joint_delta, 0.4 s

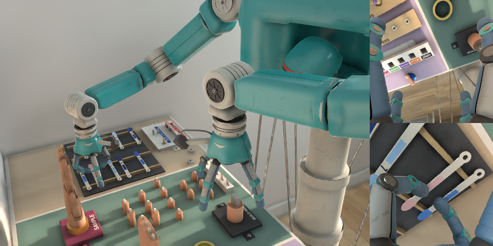R joints 6 49 -6 82 50 -85 20, 363 -538 27, 0 0 -100, 94 -35 0, 13, tips 0 -13 111, 96 0 108, 0 13 111, -95 0 110. L joints 85 14 -81 94 -97 82 6, 350 -46 211, 0 0 -100, 0 -100 0, 126, tips 0 73 123, 73 0 123, 0 -73 123, -73 0 123. Torso joints 575. Base. Camera 817 310 666, -62 -62 -47, -69 72 -4

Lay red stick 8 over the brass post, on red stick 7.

R500495496490495511495501t500500500i500500500m500501500r499500499 B500500500
